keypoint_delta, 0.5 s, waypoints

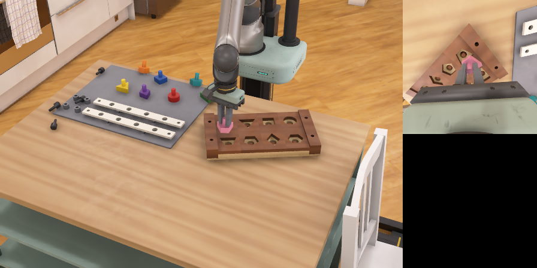R 60 993 1387, 0 100 0, -82 0 57, 14. Camera 1098, -1 60 80, 100 1 0

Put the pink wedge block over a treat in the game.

R511523482489500507510500487
